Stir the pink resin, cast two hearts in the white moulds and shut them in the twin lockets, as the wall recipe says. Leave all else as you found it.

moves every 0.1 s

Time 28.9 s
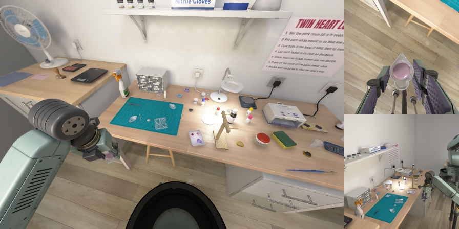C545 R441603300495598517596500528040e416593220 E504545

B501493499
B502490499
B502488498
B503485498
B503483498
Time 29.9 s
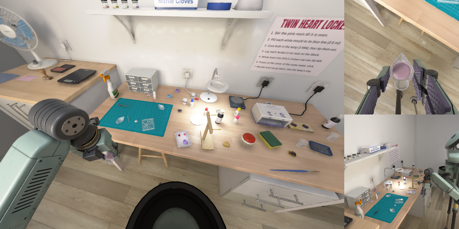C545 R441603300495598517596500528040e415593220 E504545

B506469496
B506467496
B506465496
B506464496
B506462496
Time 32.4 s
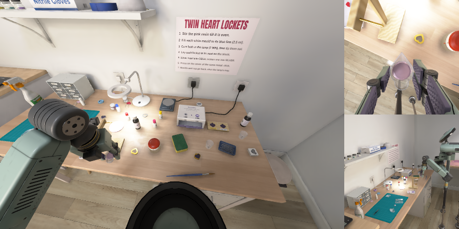C545 R441603300495598517596500528040e414593220 E504545

B507461496
B507463496
B507463496
B506464496
B506466496
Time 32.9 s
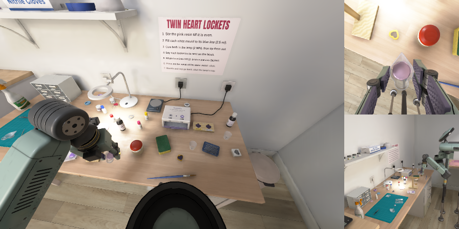C545 R441603300495598517596500528040e414593220 E504545

B505469497
B505472497
B505474497
B504476497
B504478498
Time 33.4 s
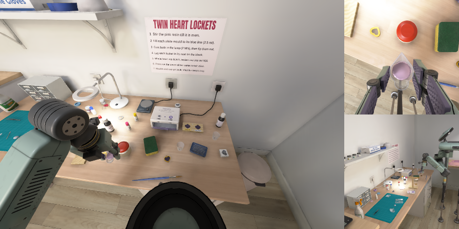C545 R441603300495598517596500528040e415593220 E504545

B503481498
B503483498
B503486498
B502488499
B501491499
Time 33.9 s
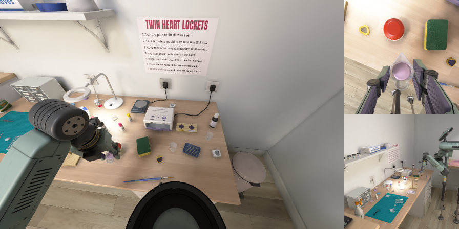C545 R441603300495598517596500528040e415593220 E504545

B501493499
B501496500
hold
hold
hold
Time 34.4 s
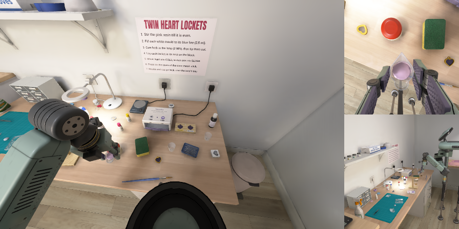C545 R441603300495598517596500528040e416593220 E504545

hold
hold
hold
R507501512500495500500e496480504
R515503526500490500500e493455510
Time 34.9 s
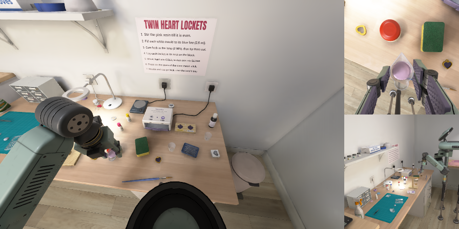C545 R443604304494599516594500533040e415590221 E504545

R521504537500486500500e492438520
R525504543501483500500e495430530
R527505547501481500500e498436545
R527504548501481500500e500453556
R527505548501481499500e502472563
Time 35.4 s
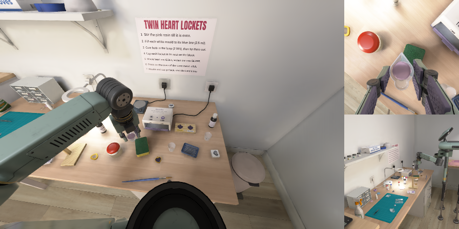C545 R457606326489599513580501561040e413558241 E504545

R527505548501481499500
R527504549501481500500e508491567
R527505549501481501500e512496566
R527505548501481500500
R527505547501481500500
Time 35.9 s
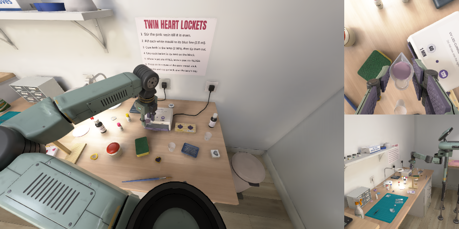C545 R471609351485599508554501584040e419552275 E504545

R527504547501481500500
R527505548501481500500
R527505549501481500500
R527505548501481500500
R527505548501481501500
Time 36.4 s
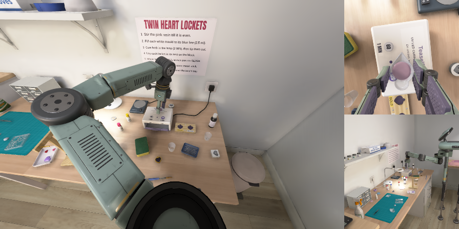C545 R485611376483599503522501597040e435550302 E504545

R527505548501481501500
R527505548501482500500
R527505548501482500500
R527506548501481500500
R527506548502481500500
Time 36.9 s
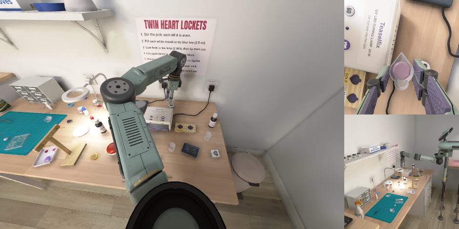C545 R499614401483599496488502599040e460555324 E504545

R525507545502482501500
R523508542501483501500
R520519535501485500500
R516533528501486500500
R510540518501489501500
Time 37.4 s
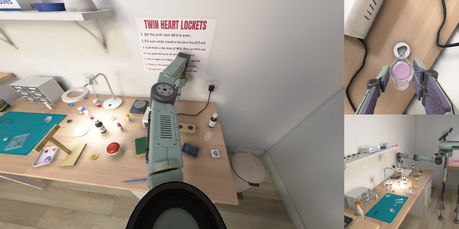C545 R509624419485599492461501592040e492566336 E504545

R505537508501494501500
R500522502
R499510500500499500500
R500502500
hold
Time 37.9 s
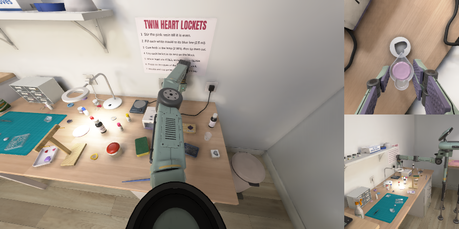C545 R510632420484598492457500590040e497572337 E504545

hold
hold
hold
R493502495503500496500
R487504490505500491500
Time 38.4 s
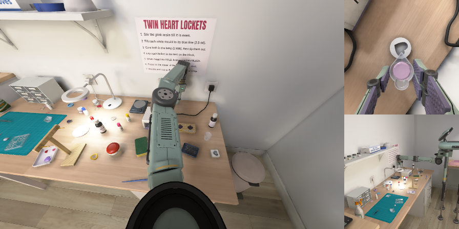C545 R509633420485599494458500591040e492571337 E504545

R487502490506500486500
R495500495506500484500
R499500498507500485500
R498500499507500485500
R497499499507500485500
